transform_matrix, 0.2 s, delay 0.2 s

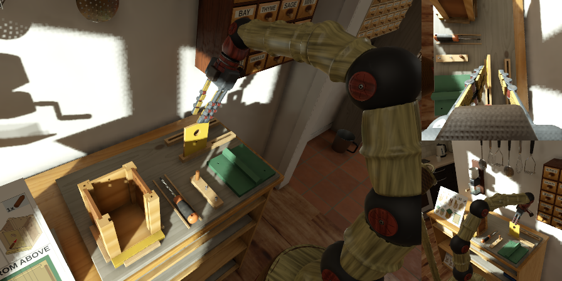R 602 -139 202, 19 34 -92, 97 -23 12, 36. Base. Camera 169 435 739, 41 -62 -67, -78 -62 10
matrix: 0.170 0.967 0.190 0.602 0.912 -0.228 0.342 -0.139 0.374 0.115 -0.920 0.202; gripper: 0.036
base: 0.000 0.000 0.000

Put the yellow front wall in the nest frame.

matrix: 0.180 0.969 0.167 0.601 0.911 -0.228 0.344 -0.137 0.372 0.090 -0.924 0.200
